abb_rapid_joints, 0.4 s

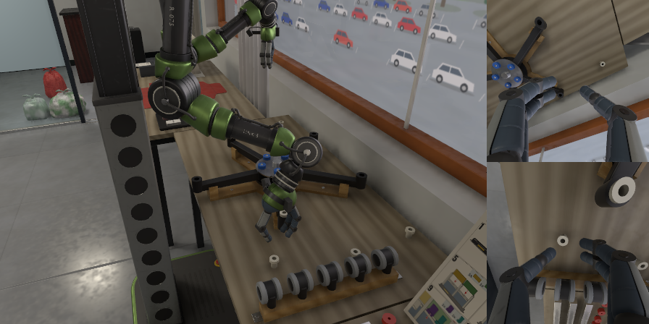R joints 33 -18 93 -27 -106 -44, 209 -364 104, -2 1 -100, 98 18 -2, 36, tips 0 -27 146, 12 26 147, -12 26 146. L joints 4 -4 125 -30 -92 -138, 449 298 362, 0 0 -100, 58 81 0, 36, tips 0 27 145, 12 -25 146, -12 -26 146. Torso joints 797. Base. Camera -85 -1026 740, 26 83 -50, 95 -32 -3
T_ROB_R: MoveAbsJ [33.4,-17.9,93.1,-27.4,-105.9,-44.1], vmax, fine, tool0;
T_ROB_R: g_MoveTo 35.8;
T_ROB_R: Set_thumb [0.0,-26.9,145.5];
T_ROB_R: Set_index [11.5,25.7,146.8];
T_ROB_R: Set_middle [-11.5,26.2,146.5];
T_ROB_L: MoveAbsJ [3.6,-3.7,124.7,-29.7,-92.4,-138.1], vmax, fine, tool0;
T_ROB_L: g_MoveTo 35.6;
T_ROB_L: Set_thumb [0.0,27.0,145.1];
T_ROB_L: Set_index [11.5,-25.5,146.0];
T_ROB_L: Set_middle [-11.5,-25.9,146.4];
Set_torso [796.7];
Set_base [0.0,0.0,0.0];

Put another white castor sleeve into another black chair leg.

T_ROB_R: MoveAbsJ [39.7,-17.0,90.8,-25.0,-105.4,-39.2], vmax, fine, tool0;
T_ROB_R: g_MoveTo 35.9;
T_ROB_R: Set_thumb [0.0,-27.0,145.5];
T_ROB_R: Set_index [11.5,25.9,146.8];
T_ROB_R: Set_middle [-11.5,26.7,146.4];
T_ROB_L: MoveAbsJ [3.6,-3.7,124.6,-29.7,-92.4,-138.1], vmax, fine, tool0;
T_ROB_L: Set_thumb [0.0,26.9,145.2];
T_ROB_L: Set_index [11.5,-25.8,146.1];
T_ROB_L: Set_middle [-11.5,-25.5,146.4];
